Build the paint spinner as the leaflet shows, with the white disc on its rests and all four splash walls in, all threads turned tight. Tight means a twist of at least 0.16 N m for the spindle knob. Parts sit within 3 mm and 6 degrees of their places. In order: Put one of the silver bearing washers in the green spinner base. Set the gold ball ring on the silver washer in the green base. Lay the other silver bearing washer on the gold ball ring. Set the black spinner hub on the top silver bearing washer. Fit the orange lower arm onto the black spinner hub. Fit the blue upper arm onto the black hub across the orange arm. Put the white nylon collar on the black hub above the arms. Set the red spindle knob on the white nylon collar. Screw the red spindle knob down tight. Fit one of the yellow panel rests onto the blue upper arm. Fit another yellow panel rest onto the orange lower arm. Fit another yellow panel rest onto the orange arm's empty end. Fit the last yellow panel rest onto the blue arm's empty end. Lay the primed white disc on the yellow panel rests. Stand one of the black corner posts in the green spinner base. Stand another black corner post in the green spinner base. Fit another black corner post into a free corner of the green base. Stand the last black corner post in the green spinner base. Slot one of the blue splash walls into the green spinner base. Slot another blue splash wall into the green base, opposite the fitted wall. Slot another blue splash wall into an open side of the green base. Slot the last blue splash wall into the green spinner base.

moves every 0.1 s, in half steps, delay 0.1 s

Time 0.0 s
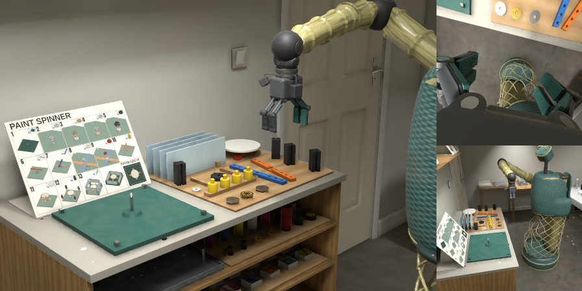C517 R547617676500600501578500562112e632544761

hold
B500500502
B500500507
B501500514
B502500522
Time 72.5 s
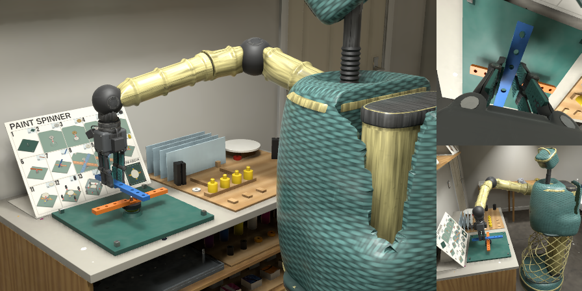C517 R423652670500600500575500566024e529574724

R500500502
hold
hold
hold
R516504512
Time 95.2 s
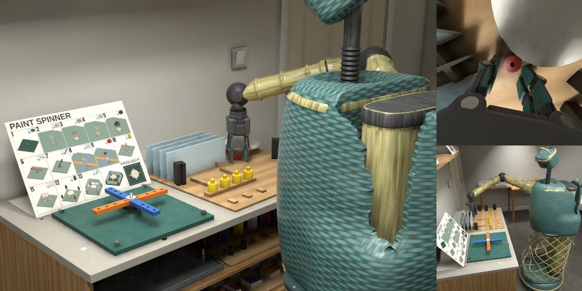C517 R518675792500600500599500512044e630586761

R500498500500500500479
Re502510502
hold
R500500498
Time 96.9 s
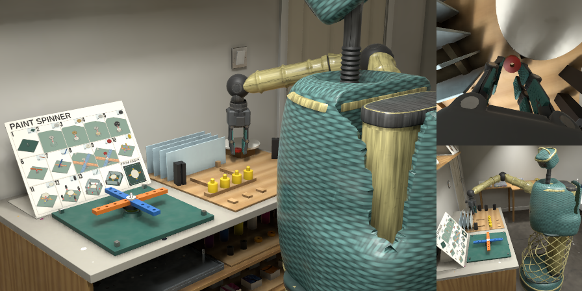C517 R518666791500600500599500512030e632584761

R488410485500484500500
R480396470500472498500
R465400448500464498500
R451418425500462500500
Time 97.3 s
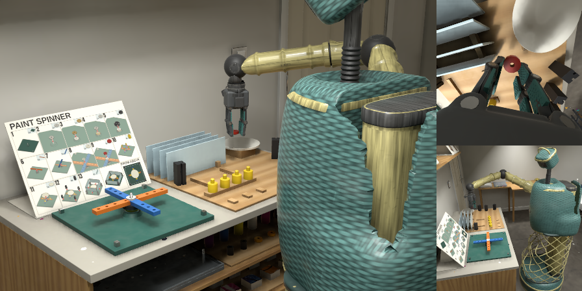C517 R515647787500600500597500526030e632577759

R438446409500462500500
R433472399500464500500
R431496396498464500500
R431506394498462500500e434498500
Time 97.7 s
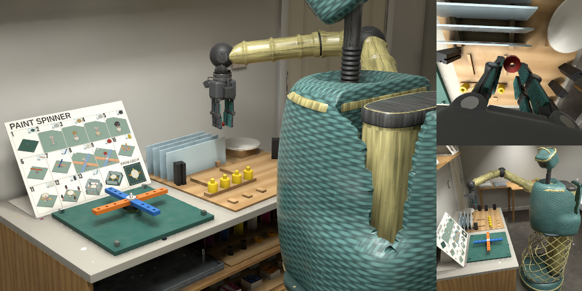C517 R502637767500600501585500552030e623569758

R429510394498462500500e427502499
R426512392500462500500e421498496
R428510392500462500500e419498494
R430510392498462500500
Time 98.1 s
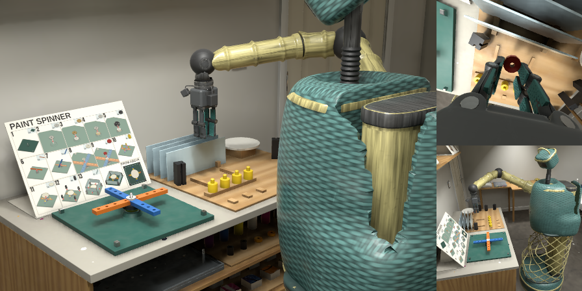C517 R487639744501600501567499574030e608568757

R431510394498464502500
R429512394498462502500
R429510394500462502500
R428510392500462500500
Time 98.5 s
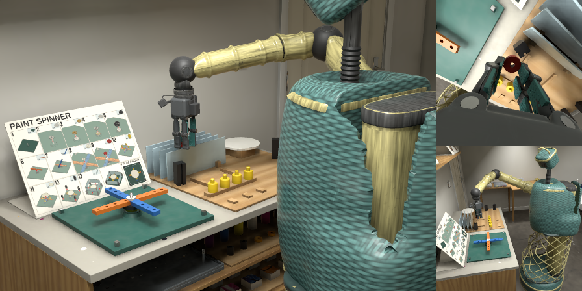C517 R471641721500600500544500590030e589568755

R431510394500464500500
R431510394498464502500
R431510394498462502500
R431510394500462502500
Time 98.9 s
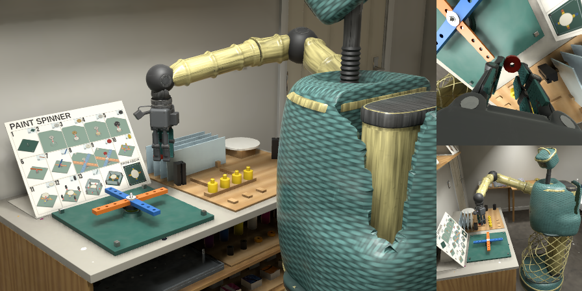C517 R456644698500600500517500598030e567569748

R431514396500464502500
R433518397500464500500
R443520412498468500500
R453520429498474502500
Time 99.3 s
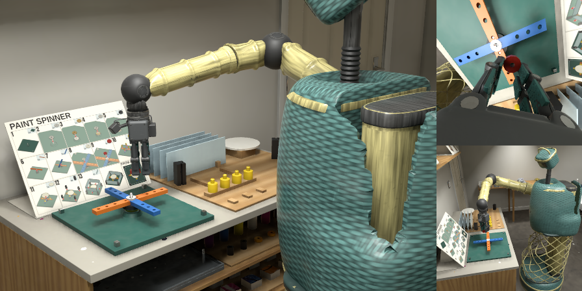C517 R441647676501600500490500599030e546571737

R470522453500482502500
R483522474500488502500
R493514489
hold
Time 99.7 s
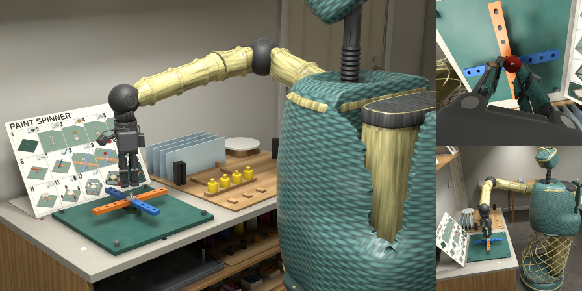C517 R435652666500600500478500597030e536575731

hold
hold
hold
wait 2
R502500502
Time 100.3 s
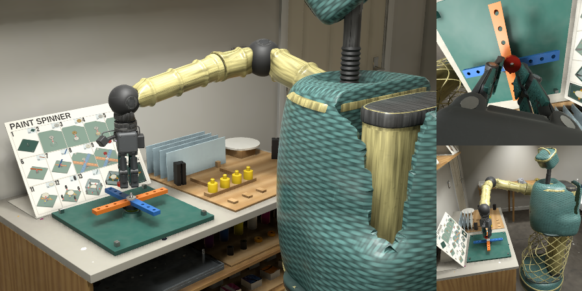C517 R435652666500600500478500597030e536576731

hold
R500500500
hold
hold
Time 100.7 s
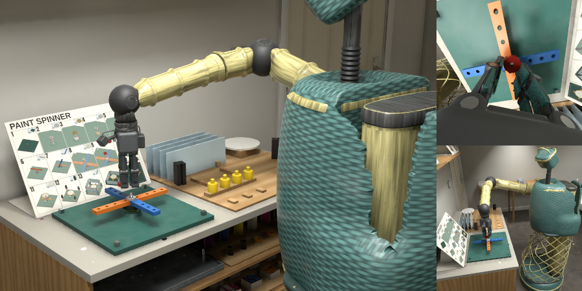C517 R435652667500600500478500597030e536576731

R500500498
hold
R502500500
R514504502
R527510505502500500500
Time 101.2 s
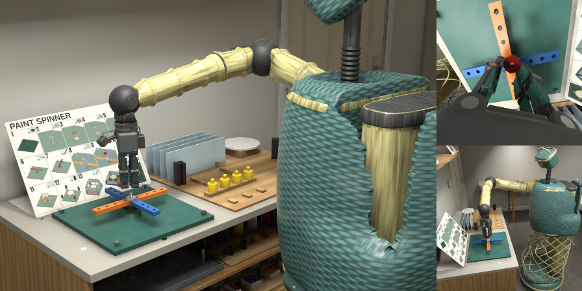C517 R436652667500600500478500597030e536576731

R527516505
R518518502
R508518501
R502514500
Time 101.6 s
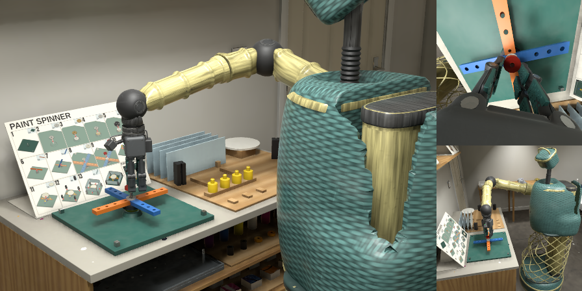C517 R441656667500600501478499597030e539576733

R500512500
R500512500
hold
hold
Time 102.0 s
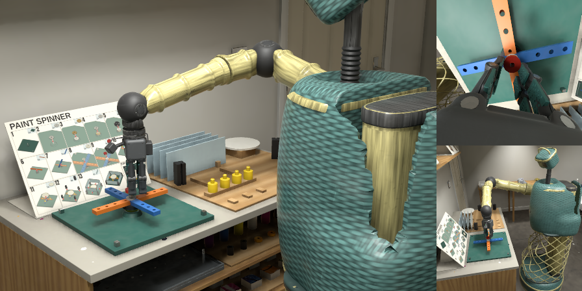C517 R441657667499600501478499597030e539577734

R500506500
R500504500
R498504502
hold
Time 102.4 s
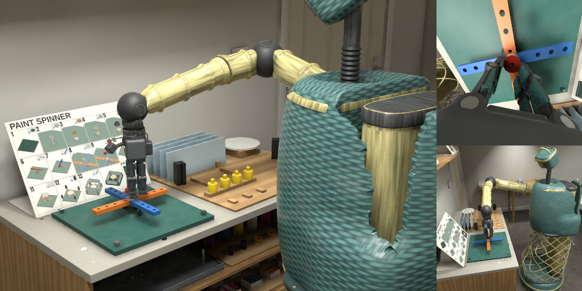C517 R441657667500600501478499597030e539577734

R500506502
R500508500
hold
hold
R498506500
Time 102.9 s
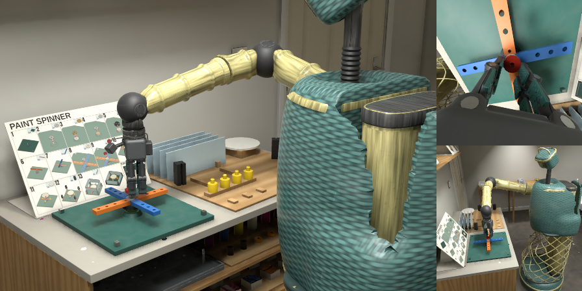C517 R440657668499600501478499597030e539577734

R498504500
hold
R498504498
R500504496
R501504496
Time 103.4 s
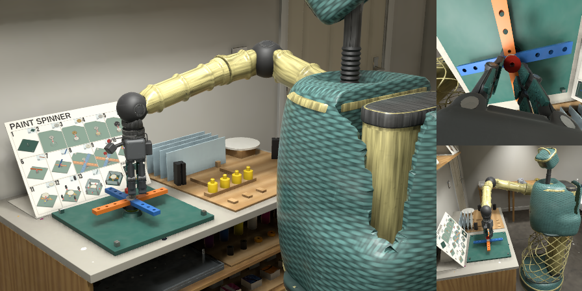C517 R440657668500600501478499597030e539577733

R504504498
R504504500
R504504501
hold
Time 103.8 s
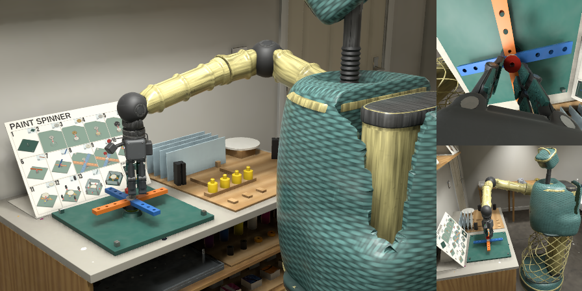C517 R440657667499600501478499597030e539577734

R500504504
R496500502
R496498500
R496500499
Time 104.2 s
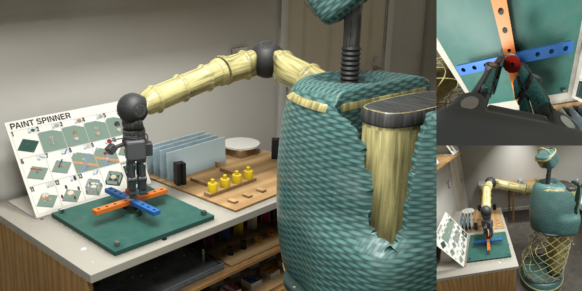C517 R441658668500600501477499597030e539578734

R498502498
R500504498
hold
hold
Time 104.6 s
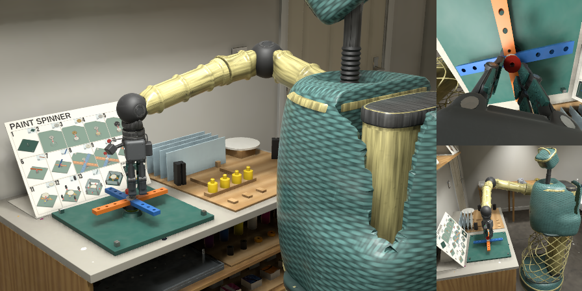C517 R441658668500600501478499597030e539578733

hold
R500502498
R500506498500500500512
hold
hold
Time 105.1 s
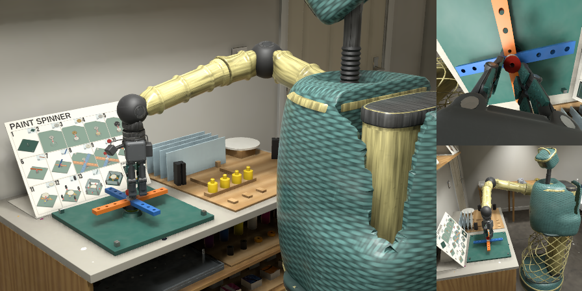C517 R441659668500600501478499597037e538578733

hold
hold
hold
R484498498
R471498495500500500480
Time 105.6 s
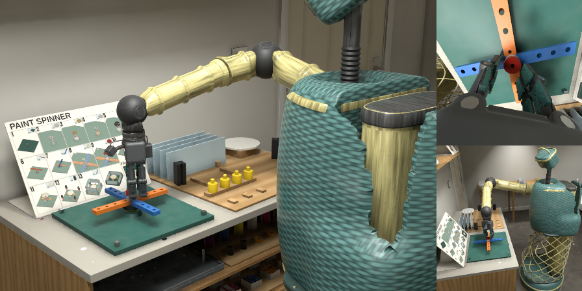C517 R440659668500600501478499597043e538578733

R477500495
R492500497
hold
hold
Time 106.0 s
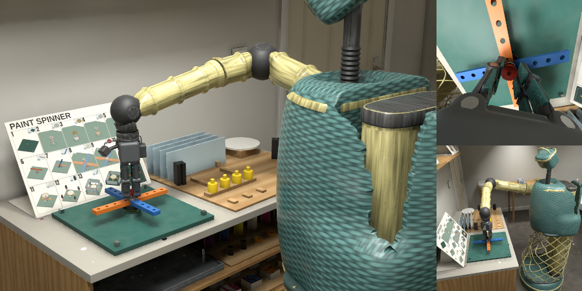C517 R436659667500600501478499597028e535579731

R500498500500500500493
hold
R500498500500500500504
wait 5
R500496500
hold
hold
R500496500502542502500
R500496500502584502500
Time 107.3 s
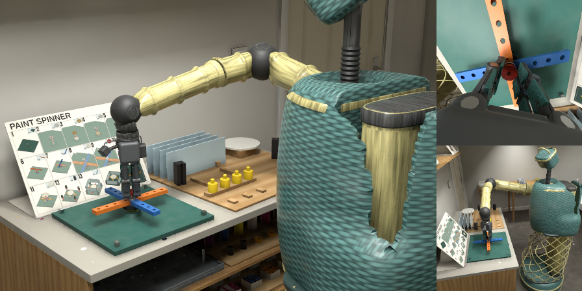C517 R436659667501600501478499597028e535579731

R500500500500602500500
R500502500500606500500
R500500500500606500500
R500498500500606500500
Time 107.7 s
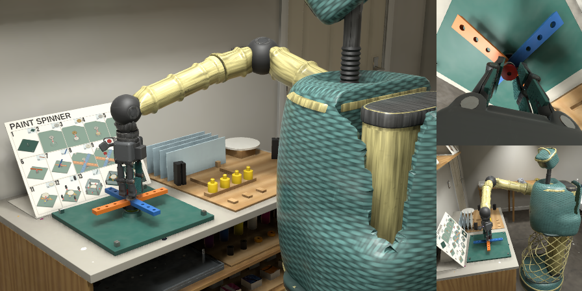C517 R436659667500600501546499589028e535573729

R500500500500608500500
R500500500500606500500
R500500500502606500500
R500500500502606500500
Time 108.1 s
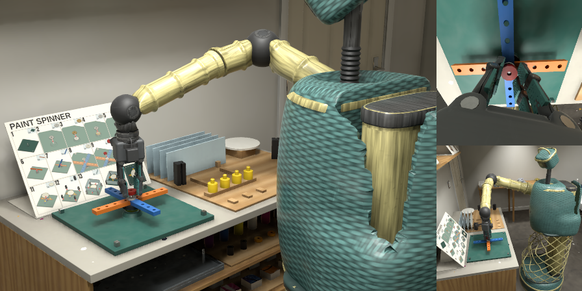C517 R436659667500600501596499529028e535567727

R500500500500608500500
R500498500500608502500
R500498500502606500500e496454470
R500498500502606500500
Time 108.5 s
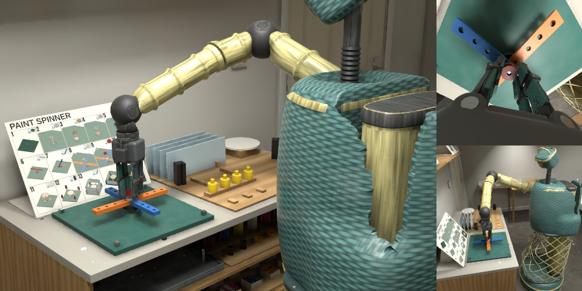C517 R436659667500600500588500452028e535560723

R500498500502608500500
R500498500502608500500
R500498498502608500500e495448456
R500498498502606500500
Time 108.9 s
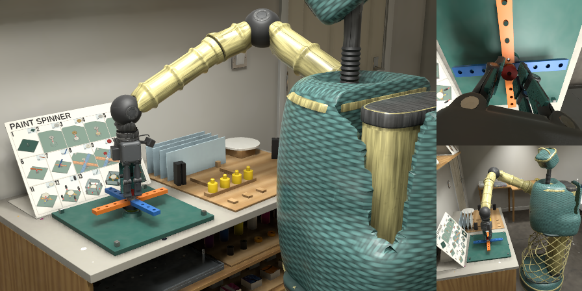C517 R436659667500600500527500404028e534550716

R500498498502606500500
R500498498502606500500e491448445
R500498498502608500500
R500498498502608500500
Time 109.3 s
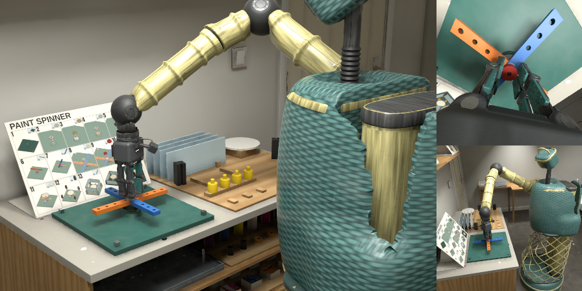C517 R436659667500600500449500414028e532540706

R500498498502606500500e490454433
R500498498502600500500
R500498498502568500500
hold
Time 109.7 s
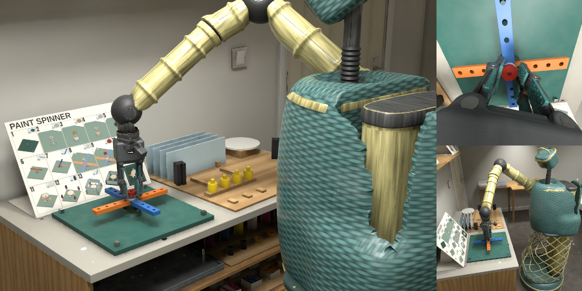C517 R436659667500600500403500475028e530530693

hold
hold
R500498498500500498513
hold
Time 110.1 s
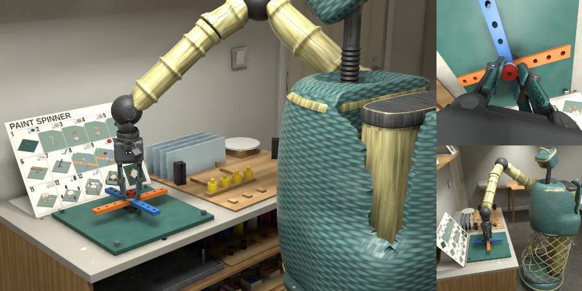C517 R436659667499600501401500486028e530529690

hold
hold
R502500502500478500500
R502500502500434500500e507522537
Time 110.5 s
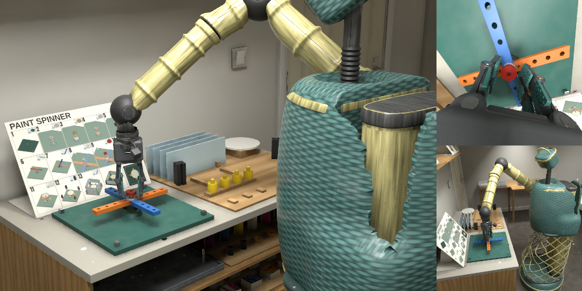C517 R436659667500600501401500486041e530529690

R500500502500402500500
R498500502500390500500
R498500500500388500500
R500500498498388500500e507548556
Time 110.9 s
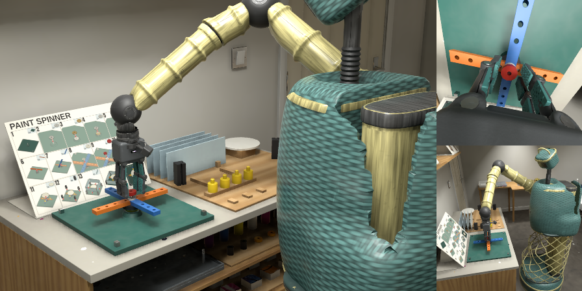C517 R436659667500600501428501431041e532536701

R500500498498390500500
R500502498500388500500
R500502500500390500500
R500502500500390500500e505546538
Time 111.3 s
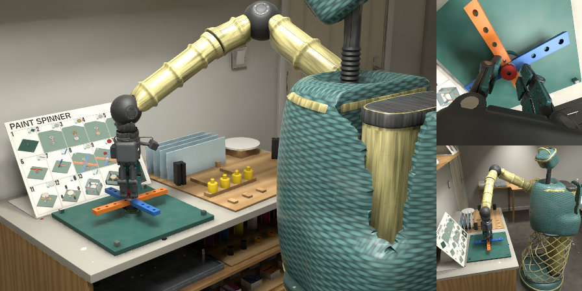C517 R436659667500600501504501400041e533547713

R500500502500390500500
R500500500500392500500
R500500500498394498500
R500502500500394498500e503540524
